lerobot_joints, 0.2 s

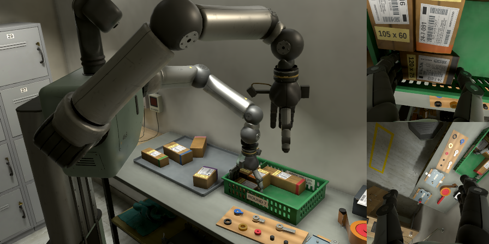R joints 134 0 -122 76 -71 50 72, 560 0 478, 0 0 -100, 0 100 0, 126, tips 0 -75 145, 23 74 147, 0 74 147, -23 74 147. L joints 73 61 -101 92 -68 -10 -93, 455 409 63, -7 4 -100, 82 -57 -8, 118, tips 0 69 145, 23 -66 147, 0 -66 147, -23 -66 146. Torso joints 871. Base. Camera 479 -877 869, -19 91 -37, 98 18 -7
{"right_j1.pos": 134.0, "right_j2.pos": 0.0, "right_j3.pos": -121.9, "right_j4.pos": 76.3, "right_j5.pos": -71.4, "right_j6.pos": 49.9, "right_j7.pos": 71.8, "right_grip.pos": 100, "right_thumb_x.pos": 0.0, "right_thumb_y.pos": -75.3, "right_thumb_z.pos": 145.1, "right_index_x.pos": 23.0, "right_index_y.pos": 73.6, "right_index_z.pos": 146.7, "right_middle_x.pos": 0.0, "right_middle_y.pos": 73.6, "right_middle_z.pos": 146.7, "right_ring_x.pos": -23.0, "right_ring_y.pos": 73.6, "right_ring_z.pos": 146.7, "left_j1.pos": 72.8, "left_j2.pos": 60.6, "left_j3.pos": -101.4, "left_j4.pos": 92.5, "left_j5.pos": -68.2, "left_j6.pos": -9.8, "left_j7.pos": -93.3, "left_grip.pos": 93, "left_thumb_x.pos": 0.0, "left_thumb_y.pos": 69.4, "left_thumb_z.pos": 145.3, "left_index_x.pos": 23.0, "left_index_y.pos": -66.1, "left_index_z.pos": 146.7, "left_middle_x.pos": 0.0, "left_middle_y.pos": -66.1, "left_middle_z.pos": 146.8, "left_ring_x.pos": -23.0, "left_ring_y.pos": -66.0, "left_ring_z.pos": 146.3, "t1.pos": 871.2, "forward.pos": 0.0, "left.pos": 0.0, "turn_left.pos": 0.0}

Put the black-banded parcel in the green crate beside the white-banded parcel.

{"right_j1.pos": 133.8, "right_j2.pos": 0.2, "right_j3.pos": -121.8, "right_j4.pos": 76.6, "right_j5.pos": -71.3, "right_j6.pos": 49.5, "right_j7.pos": 72.1, "right_grip.pos": 100, "right_thumb_x.pos": 0.0, "right_thumb_y.pos": -75.3, "right_thumb_z.pos": 145.1, "right_index_x.pos": 23.0, "right_index_y.pos": 73.6, "right_index_z.pos": 146.8, "right_middle_x.pos": 0.0, "right_middle_y.pos": 73.6, "right_middle_z.pos": 146.8, "right_ring_x.pos": -23.0, "right_ring_y.pos": 73.6, "right_ring_z.pos": 146.8, "left_j1.pos": 76.7, "left_j2.pos": 53.0, "left_j3.pos": -106.0, "left_j4.pos": 86.1, "left_j5.pos": -75.9, "left_j6.pos": -6.4, "left_j7.pos": -90.6, "left_grip.pos": 100, "left_thumb_x.pos": 0.0, "left_thumb_y.pos": 73.6, "left_thumb_z.pos": 145.2, "left_index_x.pos": 23.0, "left_index_y.pos": -71.1, "left_index_z.pos": 146.8, "left_middle_x.pos": 0.0, "left_middle_y.pos": -71.1, "left_middle_z.pos": 146.8, "left_ring_x.pos": -23.0, "left_ring_y.pos": -71.0, "left_ring_z.pos": 146.3, "t1.pos": 873.8, "forward.pos": 0.0, "left.pos": 0.0, "turn_left.pos": 0.0}
